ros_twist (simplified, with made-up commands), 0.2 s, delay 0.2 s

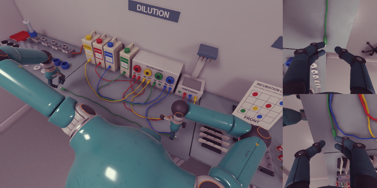R 307 -88 87, 5 -13 -99, 99 13 4, 23, tips 0 -21 146, 12 19 146, -12 20 147. L 199 697 91, 5 15 -99, -99 -14 -7, 24, tips 0 21 145, 12 -20 147, -12 -20 146. Base. Camera -86 -55 784, 58 28 -76, 52 -85 8

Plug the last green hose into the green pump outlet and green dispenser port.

right_twist: {linear: {x: -0.003, y: 0.001, z: -0.007}, angular: {x: 0.00, y: 0.00, z: 0.00}}
right_gripper: {position: 0.023}
right_thumb: {thumb_x: 0.000, thumb_y: 0.000, thumb_z: 0.000}
right_index: {index_x: 0.000, index_y: 0.000, index_z: 0.000}
right_middle: {middle_x: 0.000, middle_y: 0.000, middle_z: 0.000}
left_twist: {linear: {x: -0.004, y: 0.010, z: -0.013}, angular: {x: 0.00, y: 0.00, z: 0.00}}
left_gripper: {position: 0.024}
left_thumb: {thumb_x: 0.000, thumb_y: 0.000, thumb_z: 0.000}
left_index: {index_x: 0.000, index_y: 0.000, index_z: 0.000}
left_middle: {middle_x: 0.000, middle_y: 0.000, middle_z: 0.000}
cmd_vel: {linear: {x: 0.000, y: 0.000}, angular: {z: 0.00}}
